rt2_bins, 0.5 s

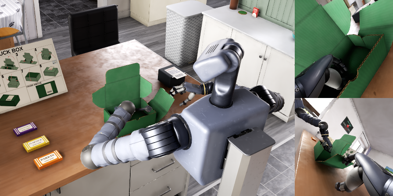R 559 -238 1017, 32 61 -72, 35 63 69, 64, tips 15 7 124, 23 86 126, 7 86 125, -10 40 66, -21 39 60. L 587 46 960, 13 -6 -99, -91 39 -14, 16, tips 15 -31 124, 24 -62 125, 6 -62 125, -10 -40 66, -21 -39 59. Base. Camera -671 803 2129, 67 -47 -57, -54 -84 6

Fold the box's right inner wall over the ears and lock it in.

0 129 135 126 130 125 129 85 128 128 128 128 128 128 128 128 128 128 128 128 128 128 128 128 128 128 128 128 128 193 128 128 128 128 128 128 128 128 128 128 128 128 128 128 128 128 128 128
